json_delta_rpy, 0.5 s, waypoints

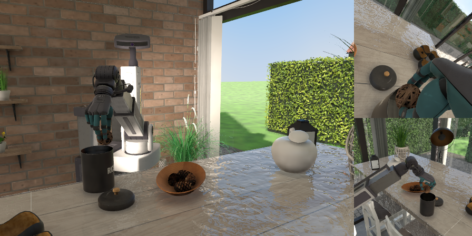R 232 -638 1303, 2 -1 -100, 23 -97 2, 43, tips 15 14 122, 24 71 123, 6 74 123, -8 28 65, -17 31 56. Camera 702 -1371 1494, -28 95 -16, 96 28 0

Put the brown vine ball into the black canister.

{"arm": {"position": {"x": -26.9, "y": -6.7, "z": 0.5}, "rotation": {"roll": 1.0, "pitch": 1.2, "yaw": 0.0}, "grip": 0.30, "thumb": {"thumb_x": 0.4, "thumb_y": 13.1, "thumb_z": -2.0}, "index": {"index_x": -1.0, "index_y": -6.6, "index_z": -1.0}, "middle": {"middle_x": -0.2, "middle_y": -7.8, "middle_z": -2.0}, "ring": {"ring_x": -0.2, "ring_y": 0.1, "ring_z": -1.6}, "little": {"little_x": 0.7, "little_y": 0.0, "little_z": 0.7}}}
